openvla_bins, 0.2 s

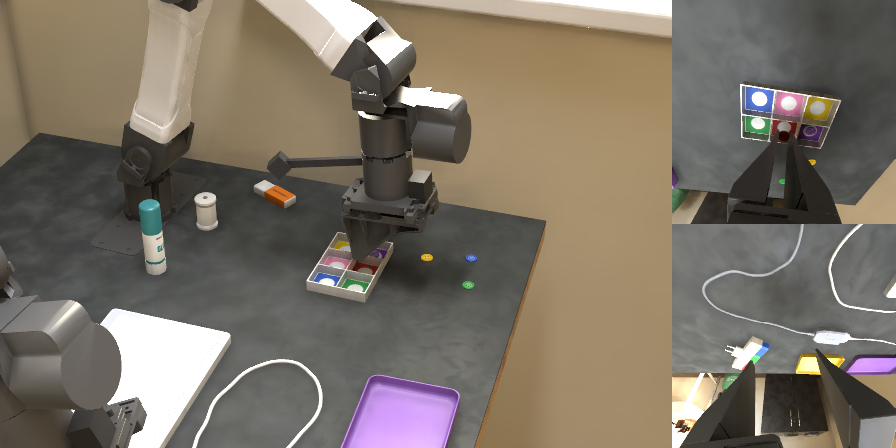R -216 252 872, 37 81 46, 6 -52 85, 75. L 29 30 1360, 9 85 52, 38 -51 77, 14. Camera 820, 0 -83 -56

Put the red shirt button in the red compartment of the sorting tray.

128 128 128 128 128 128 255 128 130 129 129 127 129 42
